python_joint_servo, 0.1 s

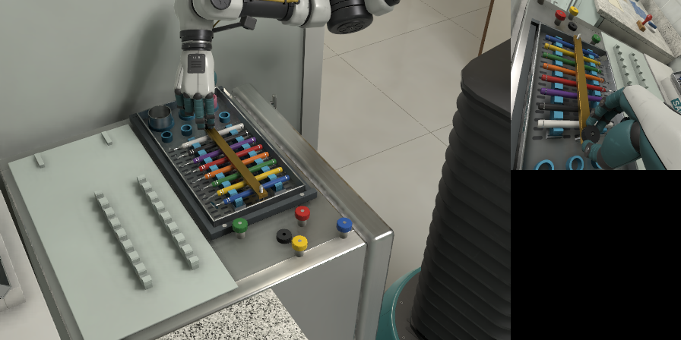R joints 32 46 75 74 -89 -56, 506 -459 53, 1 2 -100, 64 77 3, 17, tips 15 29 124, 24 61 125, 6 62 126, -10 40 63, -21 39 58. Torso joints 344. Base. Camera 1115 471 901, -46 -59 -67, -78 63 -1
arm.servo_j([0.567, 0.803, 1.308, 1.299, -1.553, -0.980])
arm.gripper.move(0.017)
arm.move_thumb(0.015, 0.029, 0.124)
arm.move_index(0.024, 0.061, 0.125)
arm.move_middle(0.006, 0.062, 0.126)
arm.move_ring(-0.010, 0.040, 0.063)
arm.move_little(-0.021, 0.039, 0.058)
torso.move(0.344)
base.move(0.000, 0.000, 0.000)

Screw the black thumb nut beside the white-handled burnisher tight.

arm.servo_j([0.358, 0.872, 1.555, 1.182, -1.281, -0.494])
arm.gripper.move(0.002)
arm.move_thumb(0.016, 0.043, 0.120)
arm.move_index(0.023, 0.055, 0.123)
arm.move_middle(0.006, 0.051, 0.121)
arm.move_ring(-0.010, 0.040, 0.060)
arm.move_little(-0.020, 0.039, 0.056)
